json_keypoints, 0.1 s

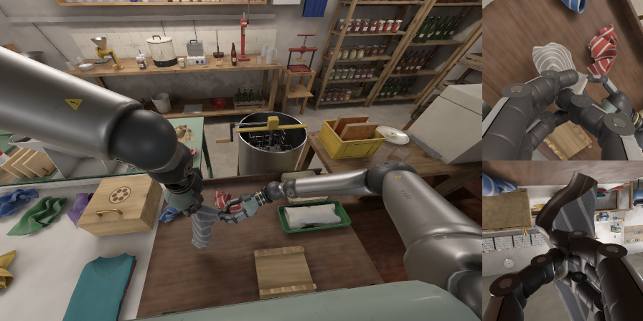R 428 28 144, -24 94 -26, -97 -25 0, 0, tips 0 -8 146, 23 -3 144, 0 10 149, -23 -2 146. L 386 109 347, 22 7 -97, 76 -64 12, 0, tips 0 4 144, 23 6 144, 0 -9 150, -23 4 144. Base. Camera 135 -10 775, 68 -7 -73, -11 -99 0
{"right": {"points": [456.3, -84.1, 175.7, 437.6, 30.6, 144.2, 418.2, 25.7, 144.2], "thumb": [0.0, -7.6, 145.7], "index": [23.0, -2.9, 143.9], "middle": [0.0, 9.9, 149.3], "ring": [-23.0, -2.3, 145.5]}, "left": {"points": [359.8, 100.0, 463.6, 393.5, 102.4, 348.0, 378.4, 115.3, 345.6], "thumb": [0.0, 4.5, 143.8], "index": [23.0, 5.5, 143.8], "middle": [0.0, -9.1, 150.1], "ring": [-23.0, 3.7, 144.4]}, "base": [0.0, 0.0, 0.000]}

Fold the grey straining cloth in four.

{"right": {"points": [457.6, -82.8, 172.0, 438.9, 32.2, 141.6, 419.5, 27.3, 141.5], "thumb": [0.0, 5.0, 139.7], "index": [23.0, -3.3, 143.7], "middle": [0.0, -3.6, 143.9], "ring": [-23.0, -5.1, 144.1]}, "left": {"points": [358.1, 99.2, 464.7, 392.9, 102.2, 349.4, 377.9, 115.2, 347.0], "thumb": [0.0, -3.0, 140.1], "index": [23.0, 4.7, 144.1], "middle": [0.0, 5.0, 144.2], "ring": [-23.0, 4.0, 144.2]}, "base": [0.2, -0.1, 0.000]}
